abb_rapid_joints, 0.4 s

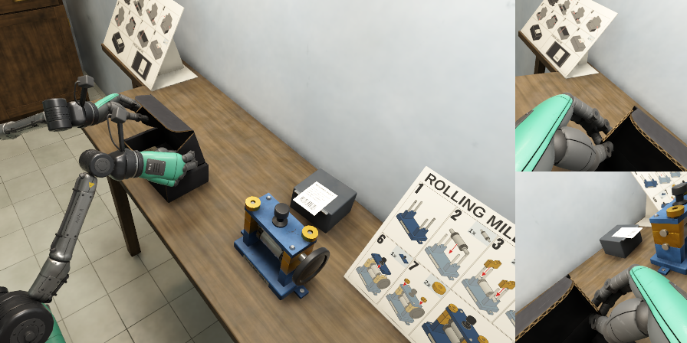R joints 39 13 -19 111 -9 -74 98, 666 -147 939, 71 47 -52, 55 -83 0, 3, tips 16 39 124, 24 59 126, 7 56 125, -10 43 56, -22 42 51. L joints 56 16 -46 105 -13 -88 125, 657 51 941, 75 -41 -52, -47 -88 0, 2, tips 17 -39 124, 26 -58 127, 6 -54 124, -10 -43 56, -22 -42 51. Torso joints 170. Base. Camera 334 -767 1559, 49 53 -69, 78 -63 7
T_ROB_R: MoveAbsJ [39.0,12.8,-18.9,111.2,-9.4,-73.6,98.4], vmax, fine, tool0;
T_ROB_R: g_MoveTo 3.4;
T_ROB_R: Set_thumb [16.5,38.9,124.0];
T_ROB_R: Set_index [23.7,58.9,126.3];
T_ROB_R: Set_middle [6.6,55.6,125.3];
T_ROB_R: Set_ring [-9.8,43.3,55.6];
T_ROB_R: Set_little [-21.7,41.7,51.0];
T_ROB_L: MoveAbsJ [55.6,16.1,-46.1,104.9,-13.1,-87.5,125.3], vmax, fine, tool0;
T_ROB_L: g_MoveTo 2.2;
T_ROB_L: Set_thumb [17.0,-39.1,123.8];
T_ROB_L: Set_index [26.0,-58.3,127.1];
T_ROB_L: Set_middle [5.8,-54.3,124.2];
T_ROB_L: Set_ring [-10.5,-42.8,56.2];
T_ROB_L: Set_little [-21.9,-41.6,50.8];
Set_torso [170.2];
Set_base [0.0,0.0,0.0];

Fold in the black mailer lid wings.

T_ROB_R: MoveAbsJ [32.6,13.7,-18.3,113.1,-10.4,-66.8,101.2], vmax, fine, tool0;
T_ROB_R: g_MoveTo 0.0;
T_ROB_R: Set_thumb [14.7,45.8,122.0];
T_ROB_R: Set_index [21.9,48.4,122.8];
T_ROB_R: Set_middle [6.4,53.4,124.4];
T_ROB_R: Set_ring [-10.0,42.8,55.7];
T_ROB_R: Set_little [-21.3,41.7,51.0];
T_ROB_L: MoveAbsJ [51.2,19.1,-48.3,107.4,-16.3,-82.6,130.8], vmax, fine, tool0;
T_ROB_L: g_MoveTo 0.0;
T_ROB_L: Set_thumb [16.1,-47.4,120.9];
T_ROB_L: Set_index [22.4,-45.8,123.1];
T_ROB_L: Set_middle [5.7,-53.5,123.8];
T_ROB_L: Set_ring [-10.7,-43.0,56.1];
T_ROB_L: Set_little [-21.3,-41.2,51.5];
Set_base [-0.2,-0.2,0.0];
